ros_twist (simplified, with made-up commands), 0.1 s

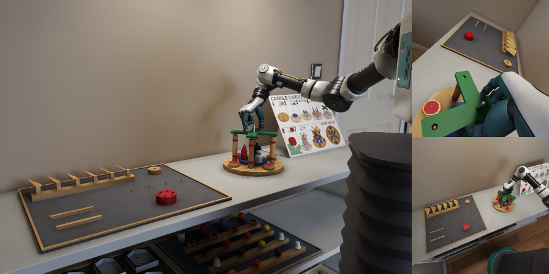R 441 -506 967, -16 18 -97, 71 70 2, 32, tips 15 14 124, 15 77 125, 6 46 63, -10 43 56, -22 42 51. Base. Camera 287 771 1205, 26 -95 -20, -96 -26 0

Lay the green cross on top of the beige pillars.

twist: {linear: {x: -0.001, y: 0.002, z: -0.036}, angular: {x: 0.00, y: 0.00, z: 0.00}}
gripper: {position: 0.017}
thumb: {thumb_x: -0.004, thumb_y: -0.015, thumb_z: 0.004}
index: {index_x: -0.003, index_y: 0.016, index_z: 0.006}
middle: {middle_x: 0.000, middle_y: 0.000, middle_z: 0.000}
ring: {ring_x: 0.000, ring_y: 0.000, ring_z: 0.000}
little: {little_x: 0.000, little_y: 0.000, little_z: 0.000}
cmd_vel: {linear: {x: 0.000, y: 0.000}, angular: {z: 0.00}}
